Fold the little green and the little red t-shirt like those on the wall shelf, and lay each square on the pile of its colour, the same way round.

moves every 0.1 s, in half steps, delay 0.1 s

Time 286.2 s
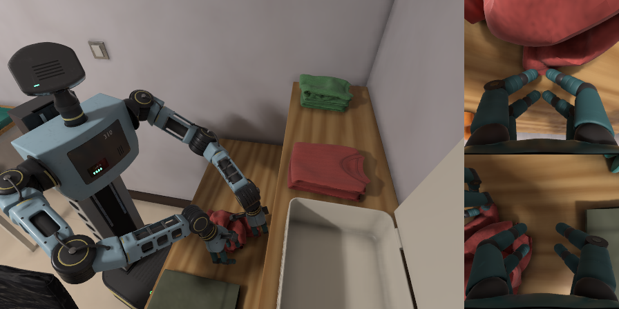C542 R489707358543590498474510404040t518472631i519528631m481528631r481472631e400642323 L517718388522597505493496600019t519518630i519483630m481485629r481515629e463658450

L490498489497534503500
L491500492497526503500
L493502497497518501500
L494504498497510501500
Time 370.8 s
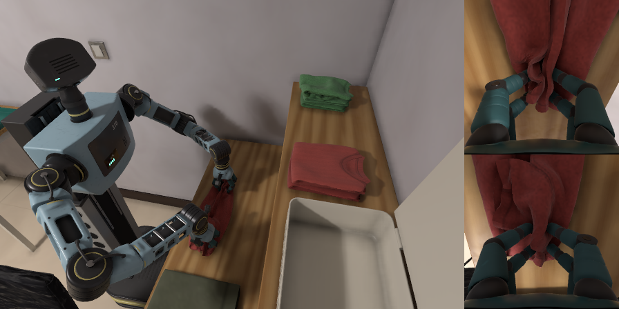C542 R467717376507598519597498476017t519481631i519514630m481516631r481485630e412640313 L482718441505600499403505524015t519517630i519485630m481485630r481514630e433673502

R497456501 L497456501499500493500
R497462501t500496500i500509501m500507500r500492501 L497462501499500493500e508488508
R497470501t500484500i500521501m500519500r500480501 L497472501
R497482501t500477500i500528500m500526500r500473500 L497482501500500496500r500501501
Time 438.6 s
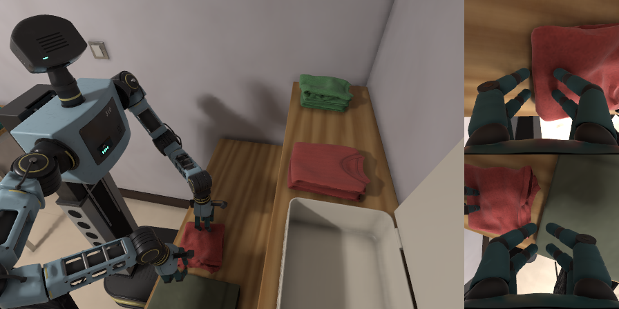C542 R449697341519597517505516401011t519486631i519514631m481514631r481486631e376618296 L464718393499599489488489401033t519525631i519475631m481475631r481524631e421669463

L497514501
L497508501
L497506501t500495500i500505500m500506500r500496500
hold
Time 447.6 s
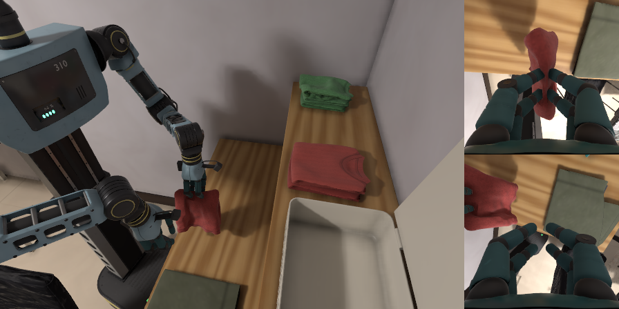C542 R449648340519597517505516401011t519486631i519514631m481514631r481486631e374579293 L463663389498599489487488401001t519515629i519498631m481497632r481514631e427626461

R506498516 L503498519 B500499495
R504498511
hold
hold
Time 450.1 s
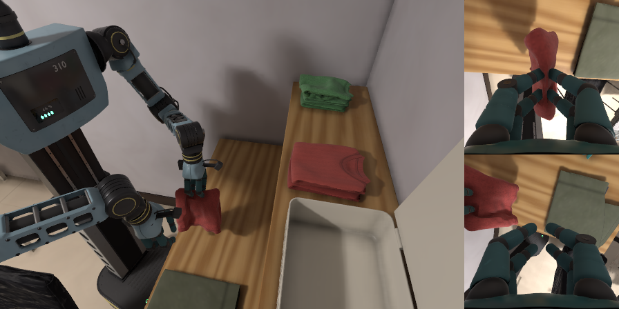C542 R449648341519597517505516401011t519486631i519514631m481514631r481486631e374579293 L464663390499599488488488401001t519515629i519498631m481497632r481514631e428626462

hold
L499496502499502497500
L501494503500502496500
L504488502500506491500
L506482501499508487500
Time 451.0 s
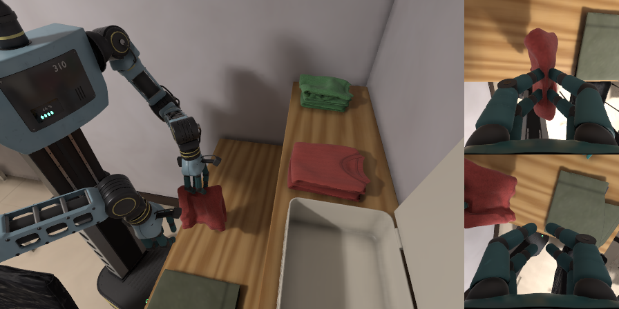C542 R449648341519597517505516401011t519486631i519514631m481514631r481486631e374579293 L467658390511599487477490403001t519515629i519498631m481497632r481514631e430625464

L522456501500520470500
L522452499499522467500
L524448500500524465500
L527444499501526463500
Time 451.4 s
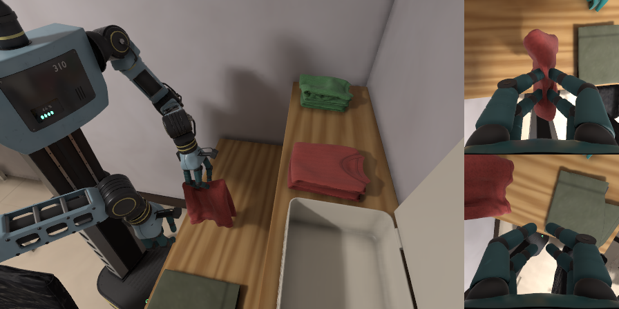C542 R449648341519597517505516401011t519486631i519514631m481514631r481486631e374579293 L471650390528595485464495407001t519515629i519498631m481497632r481514631e433623467

L529442499501526461500
L530442500501526461500e532476522
L530440500501526461500
L530440500503526462500
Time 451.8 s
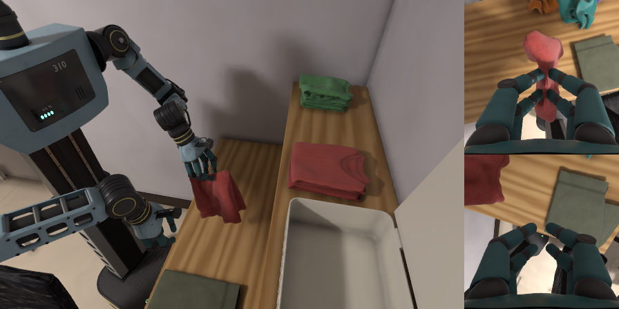C542 R449648341519597517505516401011t519486631i519514631m481514631r481486631e374579293 L477640389545587480451506413001t519515629i519498631m481497632r481514631e438619471

L530438500503526464500r500462474
L530438500504526465500
L530438500505524467500
L530440500506522470500
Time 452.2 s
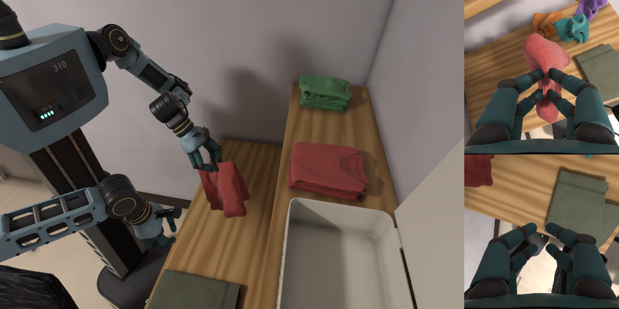C542 R449648341519597517505516401011t519486631i519514631m481514631r481486631e374579293 L483630389559577475441519422001t520515629i519498631m481497632r481514631e442616474

L530440500507520473500
L528442501509520475500e528472510
L526442500510518478500e530470506
L523442501511518479500
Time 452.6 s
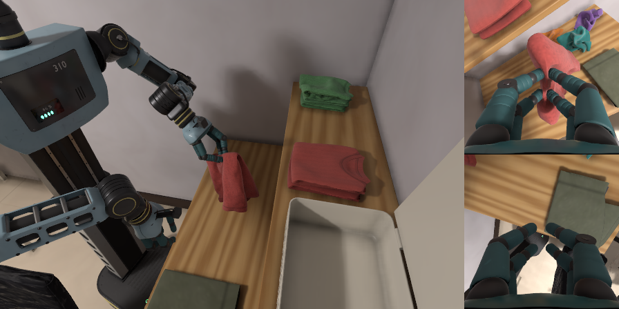C542 R449648341519597517505516401011t519486631i519514631m481514631r481486631e374579293 L488620389566569471436532430001t520515629i519498631m481498632r481514631e447611476

L523438501514516478500
L522434501516516474500
L522430501518514473500
L522428501519514471500
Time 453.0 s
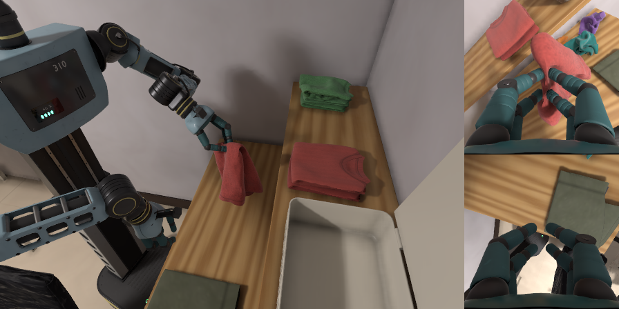C542 R449648341519597517505516401011t519486631i519514631m481514631r481486631e374579293 L492609389572562470435547440001t520515629i519498631m481498631r481514631e451607475

L521426502522514470500
L521424502522514470500
L521424502524512469500e533460488
L523424503524512469500
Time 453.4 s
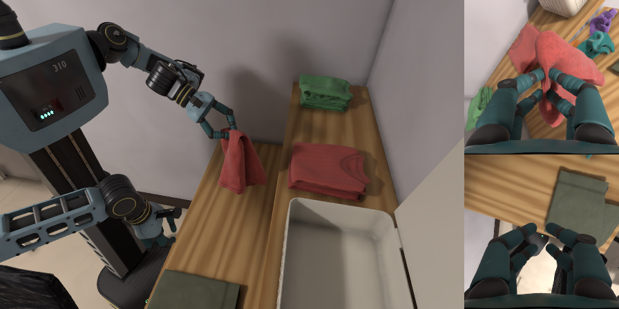C542 R449648341519597517505516401011t519486631i519514631m481514631r481486631e374579293 L497597389580553472440564452001t520515629i519498630m481498631r481513631e456601473

L523428501524512469500i500534472
L523430501524512471500
L524434500524510471500
L524436500524510471500
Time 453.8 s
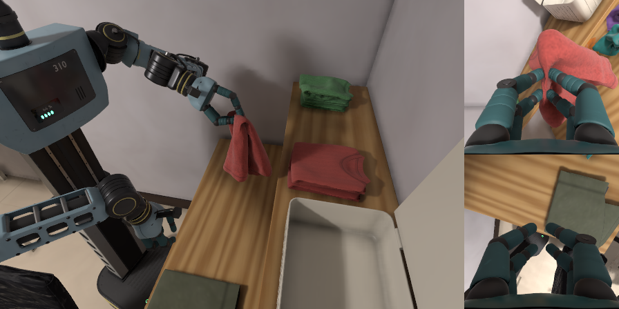C542 R449648341519597517505516401011t519486631i519514631m481514631r481486631e374579293 L501585389586543473450579466001t520515629i519498630m481498631r481513631e460595472

L529442499523508473500
L531448498520508474500
L532456496518506477500
L534462497518506479500
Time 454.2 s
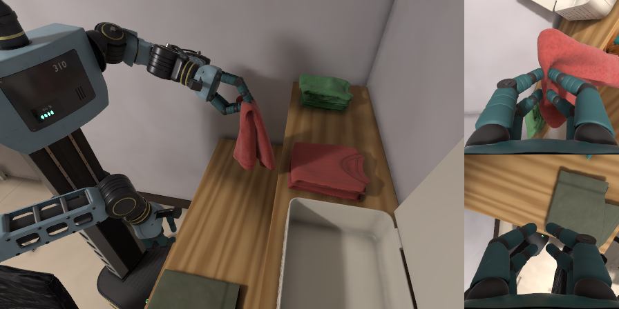C542 R449648341519597517505516401011t519486631i519514631m481514631r481486631e374579293 L507575389591533474461590479001t520514629i519497631m481498631r481513631e463590472

L539468495514504482500
L546474494513504484500e509478500
L554476491515504485500
L563478490515504485500
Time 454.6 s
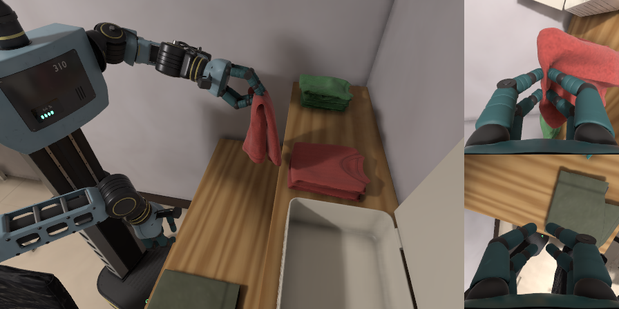C542 R449648341519597517505516401011t519486631i519514631m481514631r481486631e374579293 L515571388593527475469594488001t520514629i519497631m481498631r481513631e464587471

L571478487515504485500
L576480485515504487500
L579482484514504489500
L579484484512502488500
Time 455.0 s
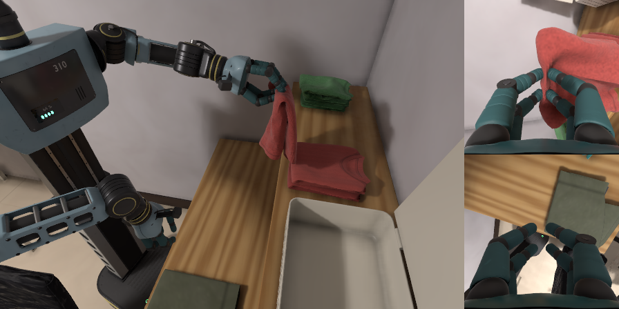C542 R449648341519597517505516401011t519486631i519514631m481514631r481486631e374579293 L528567385594522475476597497001t520514629i519497631m481498631r481513631e466584469

L579486484511502490500e509484474
L579488484508502491500e511480470
L574492484508502492500i500535471
L571494483507502494500
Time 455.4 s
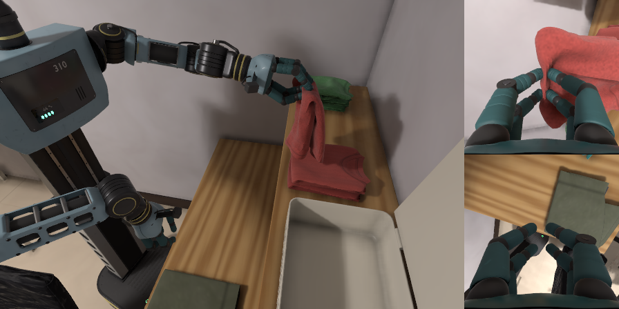C542 R449648341519597517505516401011t519486631i519514631m481514631r481486631e374579293 L542565382595519476481598502001t520514629i519497631m481498631r481513631e468581464

L566498483504502495500
L564500484502500494500
L564502484
L564504482500500496500
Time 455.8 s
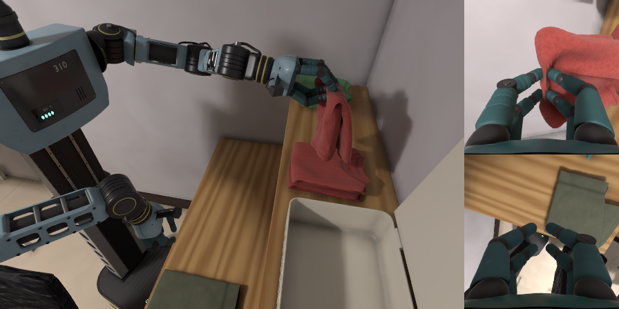C542 R449648341519597517505516401011t519486631i519514631m481514631r481486631e374579293 L554565379596517476484599505001t520514629i519497631m481498631r481513631e469580458

L564506482
L564508482500502496500
L564510484
L561508485497500497500
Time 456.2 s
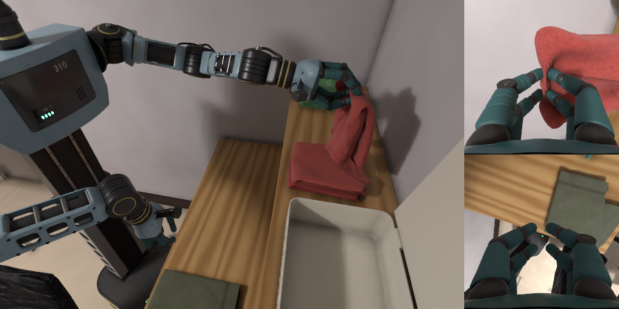C542 R449648341519597517505516401011t519486631i519514631m481514631r481486631e374579293 L566566376596515476486599505001t520514629i519497631m481498631r481513631e469578450

L556510487497500497500
L549510487
L542510488
L534506491
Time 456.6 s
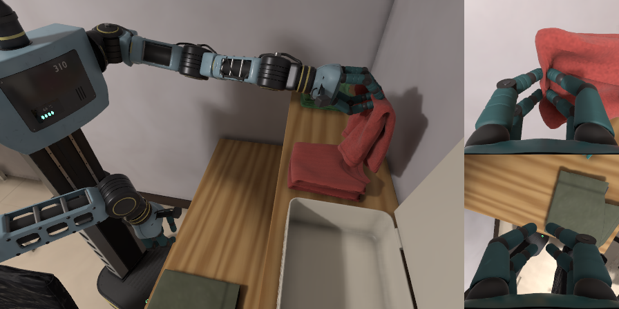C542 R449648341519597517505516401011t519486631i519514631m481514631r481486631e374579293 L576568374596513476487599503001t519514629i519497631m481498631r481513631e468574440

L524504495499500497500
L514502497
hold
L497500501
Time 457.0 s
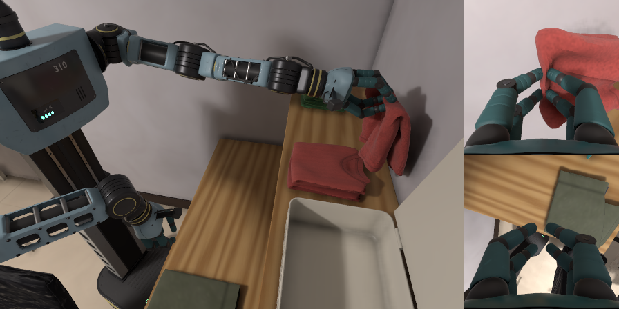C542 R449648341519597517505516401011t519486631i519514631m481514631r481486631e374579293 L580569373596512476489599503001t519514629i519497631m481498631r481513631e467571434

hold
hold
hold
hold
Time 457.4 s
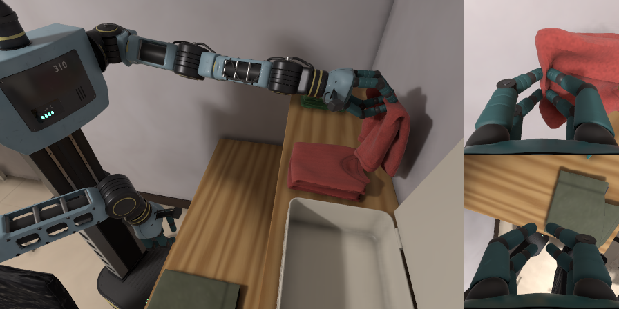C542 R449648341519597517505516401011t519486631i519514631m481514631r481486631e374579293 L580569373596512476488599503001t519514629i519497631m481498631r481513631e466570434

L492498503
L490498502
hold
hold
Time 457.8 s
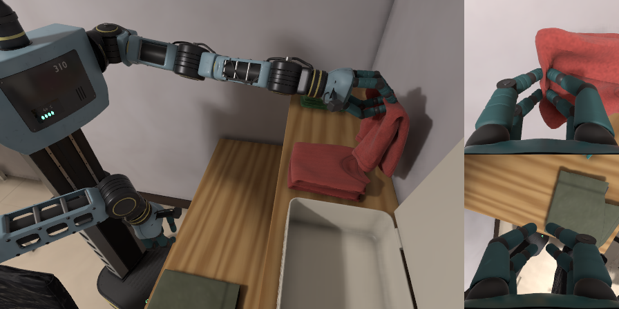C542 R449648341519597517505516401011t519486631i519514631m481514631r481486631e374579293 L579569373596512476488599503001t519514629i519497631m481498631r481513631e467571434

hold
hold
hold
hold
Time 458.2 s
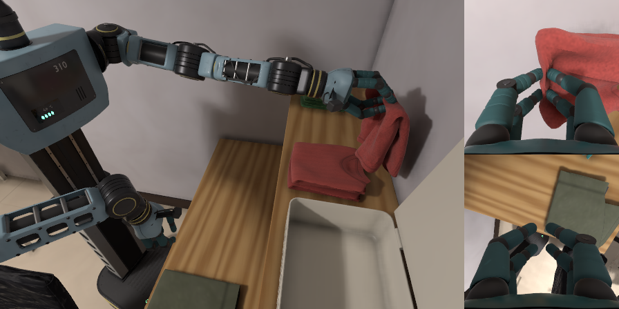C542 R449648341519597517505516401011t519486631i519514631m481514631r481486631e374579293 L579569373596512476488599503001t519514629i519497631m481498631r481513631e467571434

hold
hold
hold
hold
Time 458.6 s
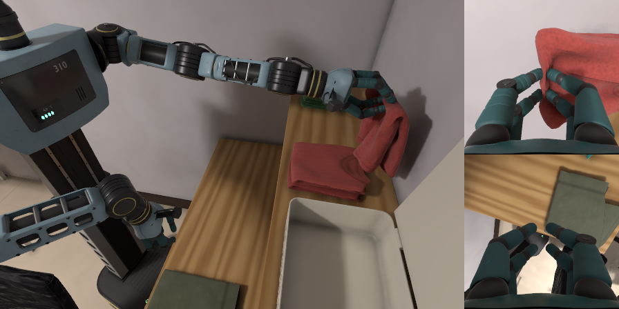C542 R449648341519597517505516401011t519486631i519514631m481514631r481486631e374579293 L579569373596512476488599503001t519514629i519497631m481498631r481513631e467571434

hold
L495500502
L497504503
L497510501
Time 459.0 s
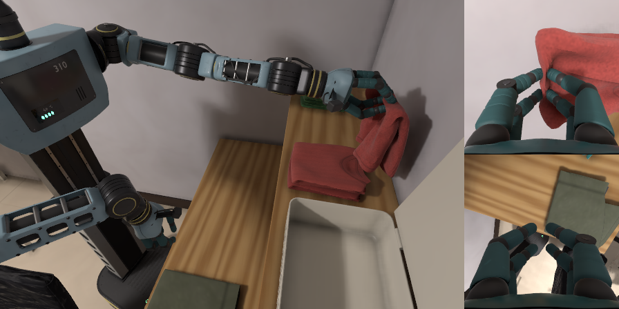C542 R449648341519597517505516401011t519486631i519514631m481514631r481486631e374579293 L579569373596512476488599503001t519514629i519497631m481498631r481513631e467571434

L500516500
L500520500
L500522500
L499522502
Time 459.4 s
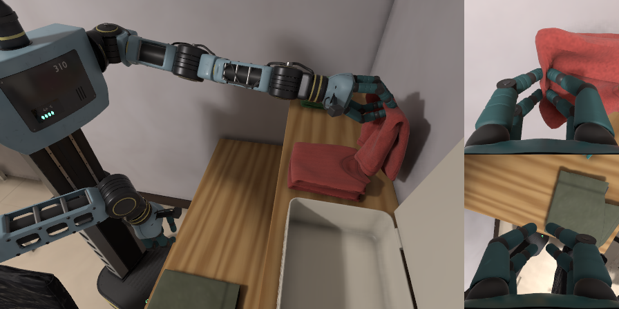C542 R449648341519597517505516401011t519486631i519514631m481514631r481486631e374579293 L580573372596512476488599503001t519514629i519497631m481498631r481513631e466571432

L499522502
L494518504502500501500
L489514506
L480512506
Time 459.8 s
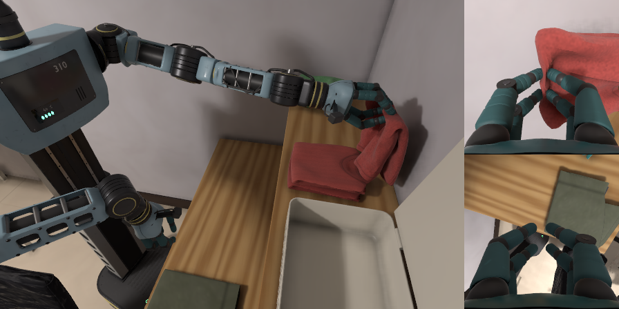C542 R449648341519597517505516401011t519486631i519514631m481514631r481486631e374579293 L581576372596512476488599503001t519514629i519497631m481498631r481513631e465572431

L474512510499500502500
L467512512e510526548
L462510512e510524548
L462512512e506524542
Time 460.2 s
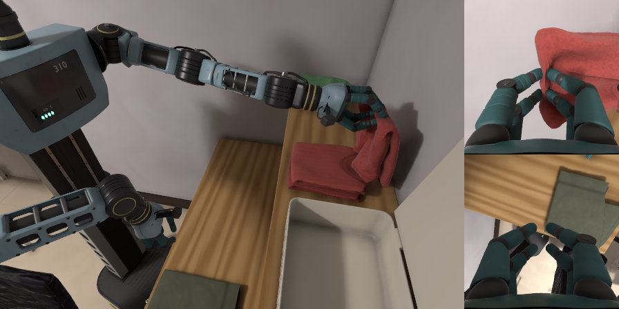C542 R449648341519597517505516401011t519486631i519514631m481514631r481486631e374579293 L576578373596513476487599503001t519513629i519497631m481498631r481513631e467577439

L463512510501502503500
L466514509
L466516509503500503500
L465516511503500503500
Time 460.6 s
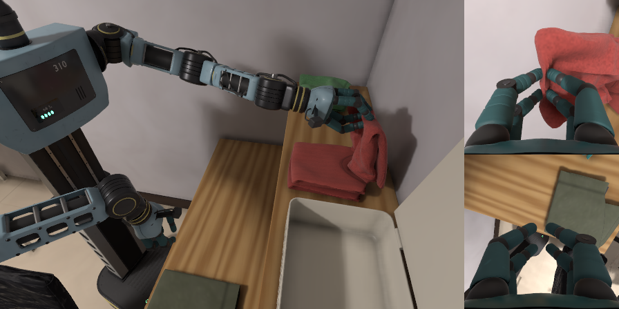C542 R449648341519597517505516401011t519486631i519514631m481514631r481486631e374579293 L571581374596515476486599504001t519513629i519497631m481498631r481513631e467581446

L465516511502500505500
L465516511502500505500
L465518511501500507500
L466520509501500507500
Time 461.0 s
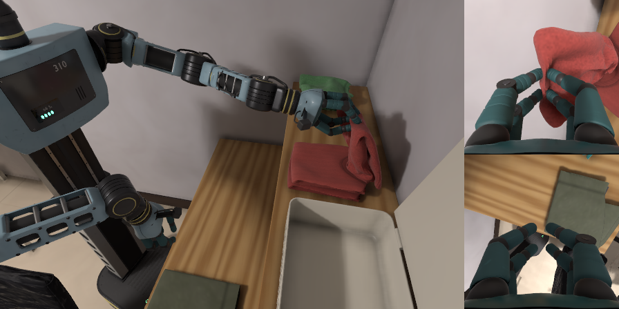C542 R449648341519597517505516401011t519486631i519514631m481514631r481486631e374579293 L565584376595518476483598505001t519513629i519497631m481498631r481513631e467584451

L466522509501500507500m500537469
L466524509501500507500
L463528510503500508500
L463530510503500508500
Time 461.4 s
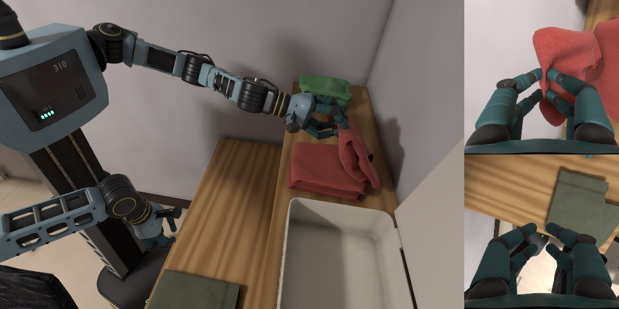C542 R449648341519597517505516401011t519486631i519514631m481514631r481486631e374579293 L560589377595522476478598505001t519513629i519497631m481498631r481513631e466587455

L465532511502500510500
L470526509
L477520508501500507500
L485510504
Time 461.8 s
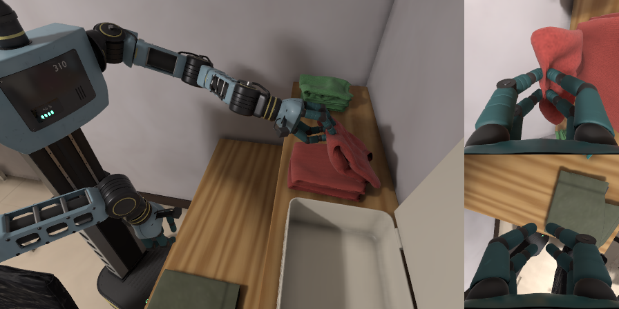C542 R449648341519597517505516401011t519486631i519514631m481514631r481486631e374579293 L555593379594526476475597506001t519513629i519497631m481498631r481513631e465589457

hold
L496500500
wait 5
L497498501
hold
hold
L495502502
L490508502501500503500
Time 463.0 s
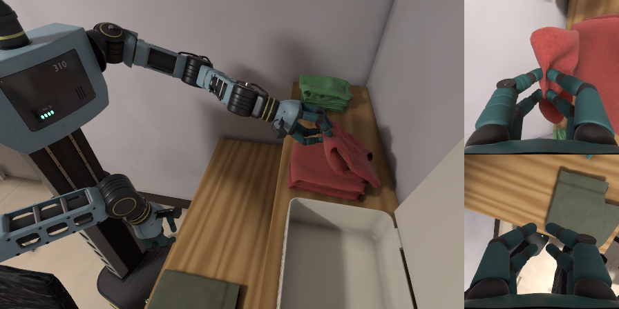C542 R449648341519597517505516401011t519486631i519514631m481514631r481486631e374579293 L554594379593528476473596507001t519513629i519497631m481498631r481513631e465589458

L482518505502500505500
L477524508503500508500
L473528508503500508500
L473528508502500510500e498504510
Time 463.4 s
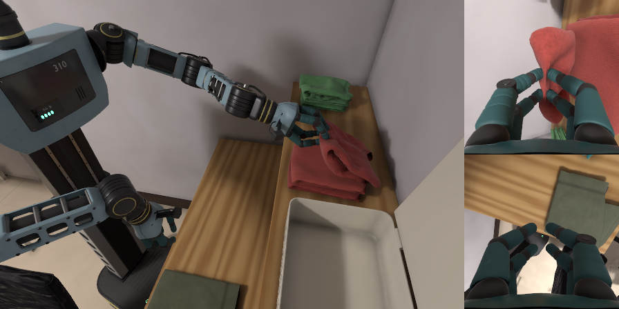C542 R449648341519597517505516401011t519486631i519514631m481514631r481486631e374579293 L552598379592531477470595508001t519513629i519497631m481498631r481513631e465591460

L473530506502500510500e499502508
L475528507503500512500
L478526506503500512500
L480526506503500512500
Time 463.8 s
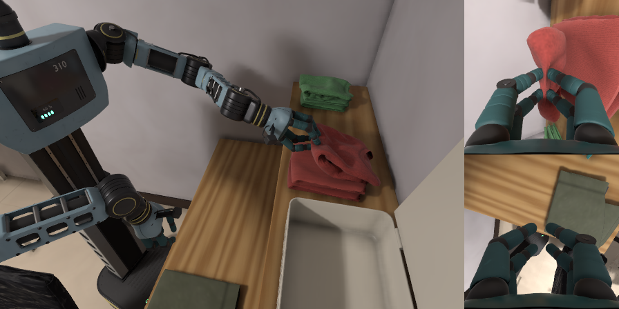C542 R449648341519597517505516401011t519486631i519514631m481514631r481486631e374579293 L548603380590537477465593509001t519513629i519497631m481498631r481513631e464591462

L482524505503500512500
L482524505503500512500
L483522504504500511500
L485522504502500510500
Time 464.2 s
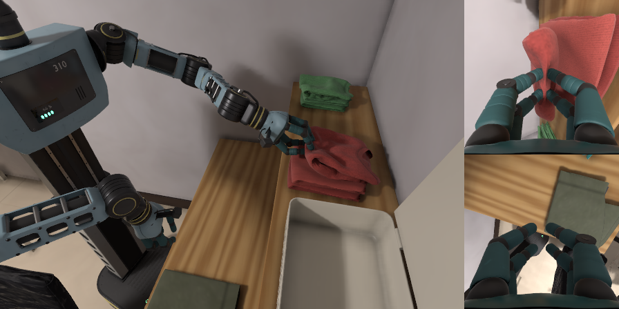C542 R449648341519597517505516401011t519486631i519514631m481514631r481486631e374579293 L545607381587543478458590511001t519514629i519497631m481498631r481513631e464592462

L488520503502500510500
L488518503502500510500
L490514502502500510500
L493510501
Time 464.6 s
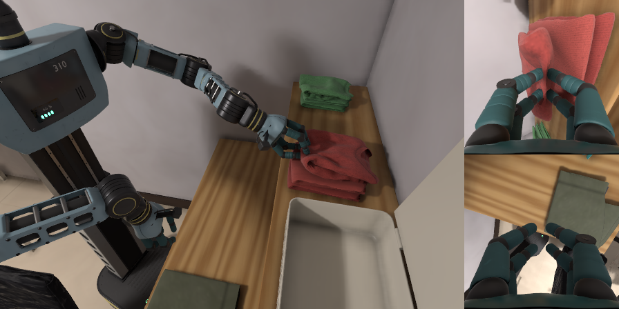C542 R449648341519597517505516401011t519486631i519514631m481514631r481486631e374579293 L543611382585548479453588512001t519514629i519497631m481498631r481513631e463592462

L495506502
hold
hold
hold
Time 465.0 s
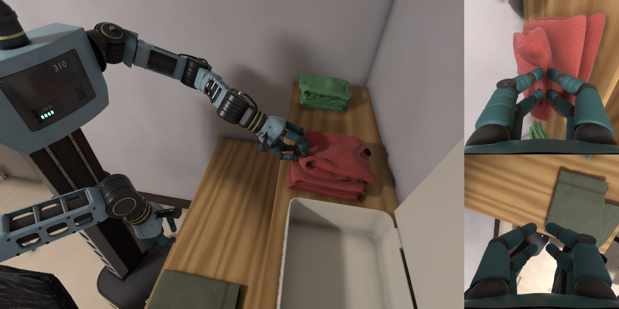C542 R449648341519597517505516401011t519486631i519514631m481514631r481486631e374579293 L543613382584550479451587512001t519514629i519497631m481498631r481513631e463593462

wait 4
L497496501t499480490i500533474m500534472r500465477
L500494500t499490496i500516488m500517487r500479489
L500492500t499503501i500492498m500492498r500499498
L502490501t500508502i500482500m500481499r500509500
L502490501t500510503i500481501m500480500r500511501
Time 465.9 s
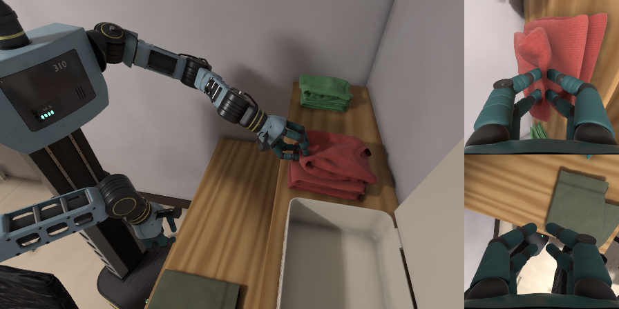C542 R449648341519597517505516401011t519486631i519514631m481514631r481486631e374579293 L543612381584550479451587512010t518516630i519490630m481490630r481514630e464592462

L502492501i500485501
L500492500t500502501i500494501m500494501r500504501
L500494500i500499500m500499500
L500494500i500501500m500501500
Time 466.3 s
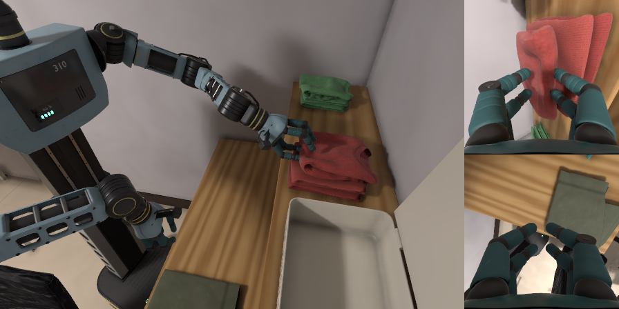C542 R449648341519597517505516401011t519486631i519514631m481514631r481486631e374579293 L544611381584550479451586512030t519523632i519476631m481476631r481522631e464592462

hold
L497498503i500501500m500501500
L492498503
L485500504
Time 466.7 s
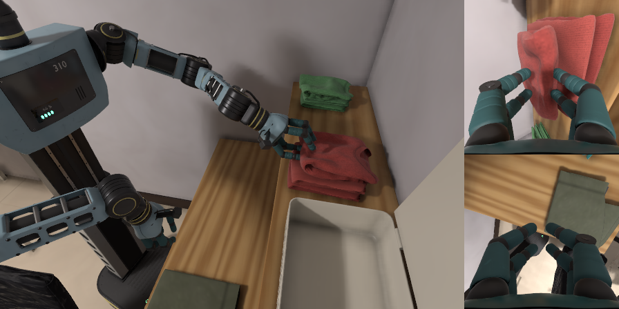C542 R449648341519597517505516401011t519486631i519514631m481514631r481486631e374579293 L544610381584550479451586512029t519522632i519477631m481477631r481523631e464592462

L478500506
L471502507
L468502508
L468500508
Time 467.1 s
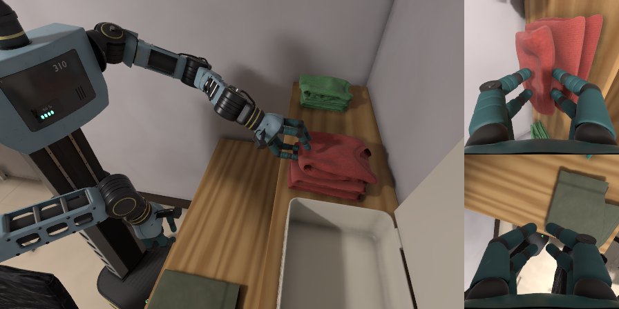C542 R449648341519597517505516401011t519486631i519514631m481514631r481486631e374579293 L540611382584550479451587512028t519522632i519478631m481478631r481523631e463593464

L470500509
L470500509
L471498507
L471496507e500498511
